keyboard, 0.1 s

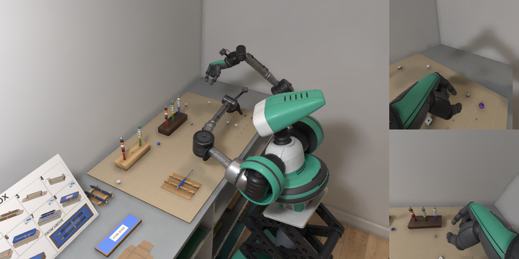R 84 820 1571, -38 88 -27, -58 0 81, 11, tips 15 29 124, 15 66 126, 6 43 74, -10 40 66, -21 39 60. L 259 1028 1602, 55 81 22, 39 -1 -92, 11, tips 15 -29 125, 15 -65 125, 6 -43 74, -10 -40 66, -21 -39 59. Base. Camera 1092, 0 58 81, 100 -1 0

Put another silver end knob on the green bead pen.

L> d7 f2 w5 e1
